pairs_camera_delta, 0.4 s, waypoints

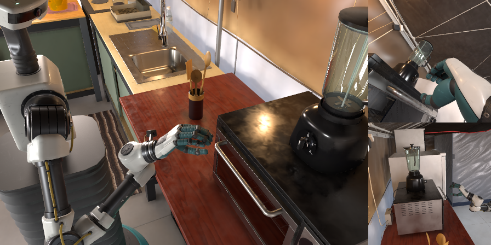R 60 60 857, 97 25 -2, 19 -78 -60, 38, tips 15 21 124, 21 73 126, 4 74 125, -12 74 122, -27 76 110. Camera 886, 0 -79 -62

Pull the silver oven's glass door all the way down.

position x=-9 y=+26 z=+20 rotation rx=-2.9 ry=+0.6 rz=-3.3 grip=+1 thumb thumb_x=+0 thumb_y=+0 thumb_z=+0 index index_x=+0 index_y=+0 index_z=+0 ring ring_x=+0 ring_y=+0 ring_z=+0 little little_x=+0 little_y=+0 little_z=+0
